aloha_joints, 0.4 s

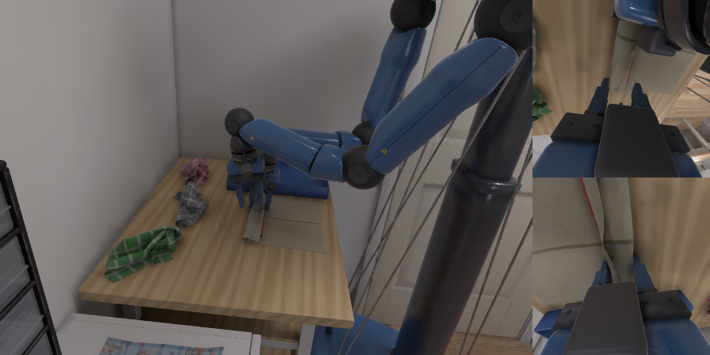R joints -14 4 94 -1 -96 -71, 460 -127 17, 4 0 -100, 100 -9 4, 40. L joints -28 24 79 4 -113 -66, 487 -13 96, -17 2 -98, -98 9 17, 42. Torso joints 780. Base. Camera 480 828 583, -3 -90 -44, -100 0 6
[-0.480, 0.427, 1.375, 0.072, -1.964, -1.159, 0.44, -0.237, 0.067, 1.640, -0.012, -1.668, -1.247, 0.43, 0.780, 0.000, 0.000, 0.000]

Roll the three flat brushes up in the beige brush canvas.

[-0.480, 0.428, 1.374, 0.072, -1.963, -1.159, 0.44, -0.277, -0.051, 1.773, -0.081, -1.502, -1.208, 0.40, 0.780, 0.000, 0.000, 0.000]
